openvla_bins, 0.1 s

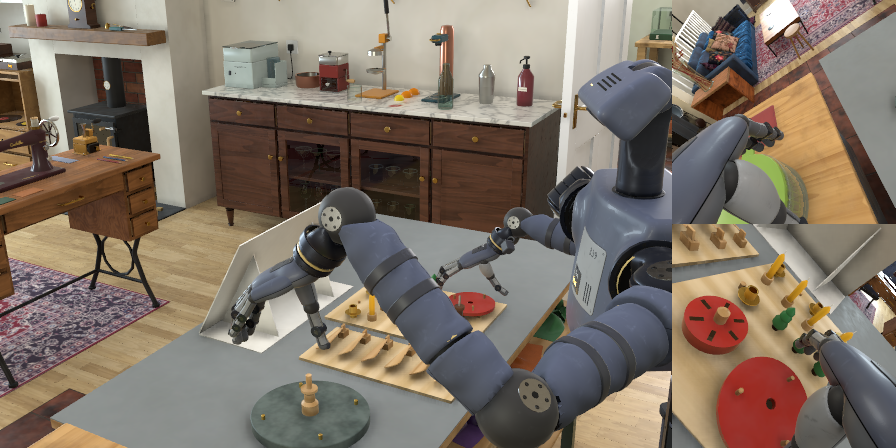R 342 175 2030, 2 94 35, -97 -7 24, 96, tips 15 -35 108, 21 128 109, 4 128 110, -13 128 107, -29 120 89. L -73 157 1136, 3 94 35, 94 10 -34, 96, tips 15 12 123, 21 -106 124, 4 -106 125, -13 -107 122, -28 -104 102. Base. Camera 930, -3 -94 -35

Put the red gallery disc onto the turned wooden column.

128 136 131 128 128 128 255 128 130 129 128 126 129 128 128 128 128 128 128 128 128 128 128 128 128 128 128 128 255 128 128 128 128 128 128 128 128 128 128 128 128 128 128 128 128 128 128
